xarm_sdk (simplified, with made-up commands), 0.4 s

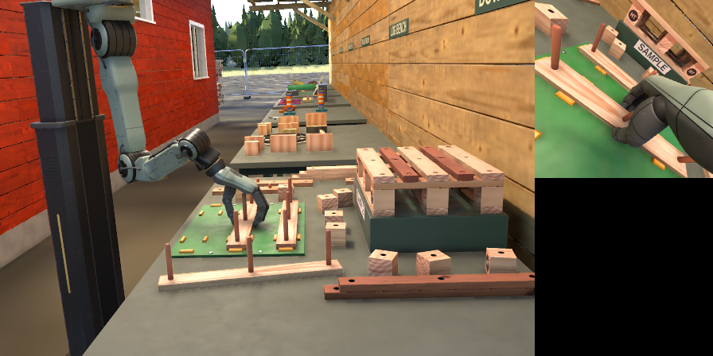R 525 -147 27, 1 0 -100, 97 23 1, 44, tips 20 27 148, 27 90 150, 5 90 148, -16 88 146. Base. Camera 946 -1457 459, -25 94 -22, 97 25 -5
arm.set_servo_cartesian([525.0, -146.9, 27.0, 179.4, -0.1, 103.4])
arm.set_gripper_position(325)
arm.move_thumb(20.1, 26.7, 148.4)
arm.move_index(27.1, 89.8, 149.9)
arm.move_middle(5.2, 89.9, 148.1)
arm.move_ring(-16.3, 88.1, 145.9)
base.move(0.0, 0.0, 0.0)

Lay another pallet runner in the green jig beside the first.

arm.set_servo_cartesian([524.4, -146.3, 29.0, 179.4, -0.1, 103.6])
arm.set_gripper_position(343)
arm.move_thumb(20.1, 25.8, 148.4)
arm.move_index(27.1, 90.9, 149.9)
arm.move_middle(5.2, 90.9, 148.1)
arm.move_ring(-16.3, 89.2, 146.0)
